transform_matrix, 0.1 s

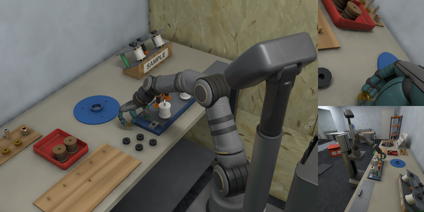R 564 -110 40, 0 0 -100, 94 34 0, 13, tips 13 26 104, 20 52 105, 5 52 105. Base. Camera -225 753 1012, 47 -64 -61, -81 -58 -2
matrix: -0.343 0.940 -0.002 0.564 0.940 0.343 0.001 -0.110 0.002 -0.002 -1.000 0.040; gripper: 0.013; thumb: 0.013 0.026 0.104; index: 0.020 0.052 0.105; middle: 0.005 0.052 0.105
base: 0.000 0.000 0.000

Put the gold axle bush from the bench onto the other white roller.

matrix: -0.289 0.957 -0.002 0.556 0.957 0.289 0.001 -0.124 0.001 -0.002 -1.000 0.078; gripper: 0.000; thumb: 0.014 0.035 0.101; index: 0.019 0.046 0.104; middle: 0.006 0.049 0.104
